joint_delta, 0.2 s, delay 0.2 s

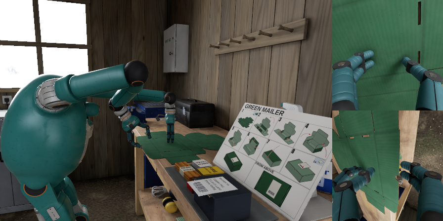R joints 111 54 -105 140 49 -76 -59, 404 -110 49, 56 1 -83, -83 1 -56, 53, tips 0 -35 146, 12 35 146, -12 35 146. L joints 97 16 -72 44 86 -87 -57, 581 -17 20, 0 -1 -100, 25 97 -1, 58, tips 0 38 146, 12 -37 147, -12 -37 147. Torso joints 468. Base. Camera 186 -1156 375, 31 94 -16, 95 -31 1

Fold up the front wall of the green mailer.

R504494499497507499490501t500500500i500499501m500499501 L494497498496496508497501t500500500i500500500m500500500 B500500500
